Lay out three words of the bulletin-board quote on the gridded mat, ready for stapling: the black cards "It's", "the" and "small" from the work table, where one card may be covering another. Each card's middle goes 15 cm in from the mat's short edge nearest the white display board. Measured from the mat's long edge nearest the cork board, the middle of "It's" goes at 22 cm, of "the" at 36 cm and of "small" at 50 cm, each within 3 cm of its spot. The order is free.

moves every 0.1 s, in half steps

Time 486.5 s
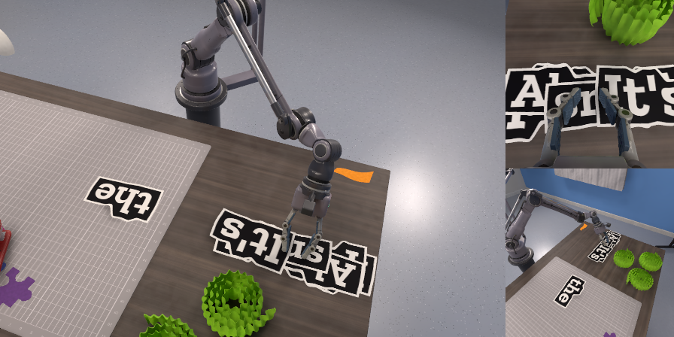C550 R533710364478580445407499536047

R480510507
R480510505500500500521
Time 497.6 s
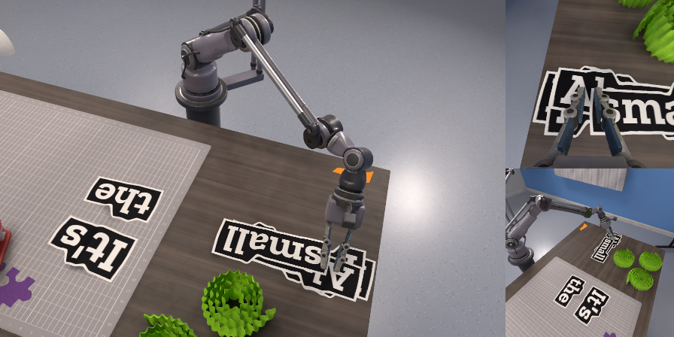C550 R551708354483579442403498525016

R499526498
R499518496
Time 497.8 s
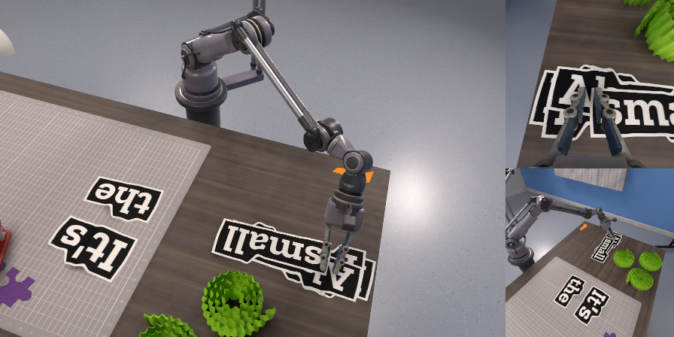C550 R551709354483579441403498525016

R497516495
hold
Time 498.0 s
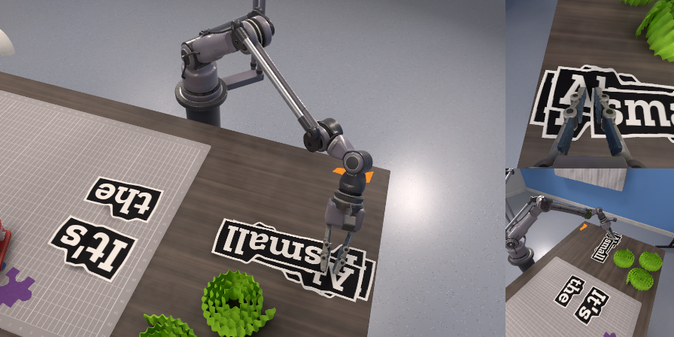C550 R551709354484579441403498525016

hold
hold
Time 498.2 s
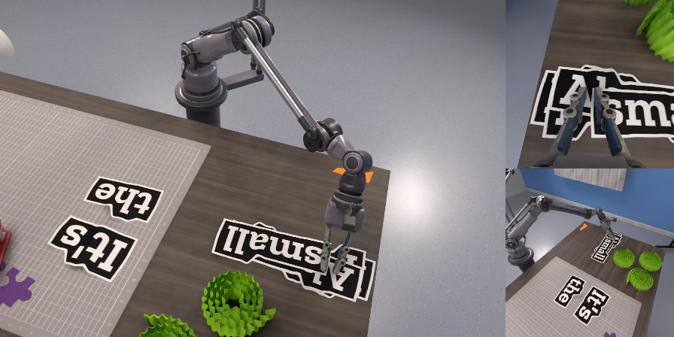C550 R551709354484579441403499525016

R492514498502502501516
R487514501
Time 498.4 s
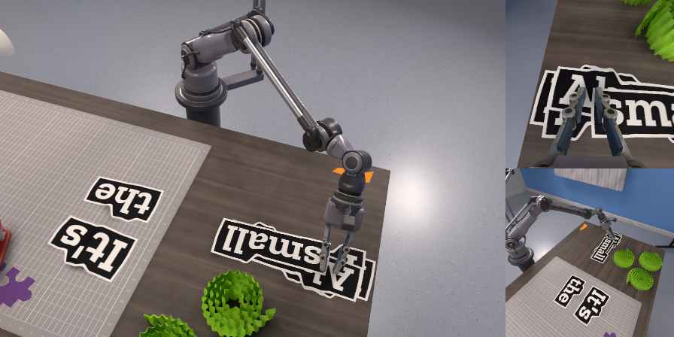C550 R551709354484579441403499525026

R483512502502502501530
R481510503
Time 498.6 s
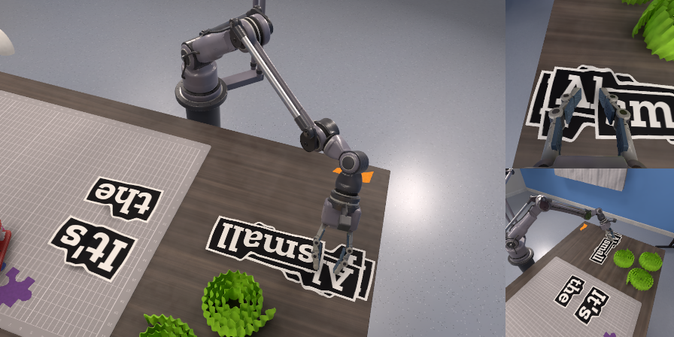C550 R549710354484579441403499525047

R480510505502500499520
R478510505
